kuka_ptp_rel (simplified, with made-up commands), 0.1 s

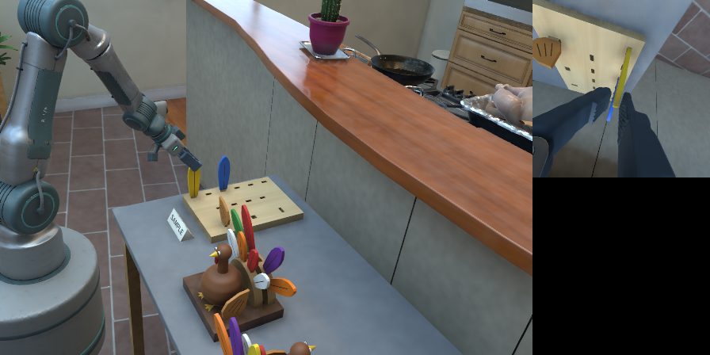R joints 3 16 131 -100 19 124, 553 -107 149, 54 -35 -76, 55 84 0, 18. Torso joints 49. Base. Camera -542 -868 912, 78 36 -52, 47 -88 9

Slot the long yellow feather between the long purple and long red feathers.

PTP_REL {A1 -0.22, A2 0.59, A3 0.11, A4 -1.12, A5 0.55, A6 1.79}
GRIP(0.0)
